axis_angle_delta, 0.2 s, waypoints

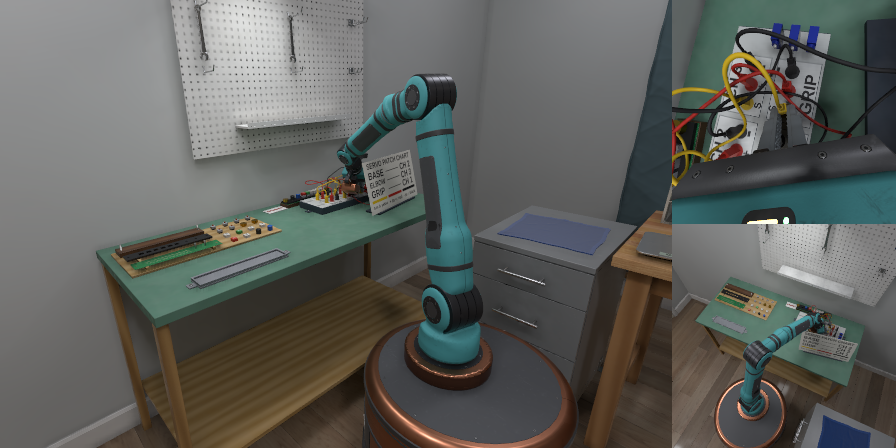R 735 -335 802, 22 -52 -83, -93 -37 -1, 10. Base. Camera -425 917 1252, 68 -65 -34, -69 -72 -2

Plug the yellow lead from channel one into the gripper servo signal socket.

position: 0.0 0.0 0.0; rotation: -0.82 0.14 -0.55 0.1; gripper: 2.5
base: 0.0 0.0 0.0
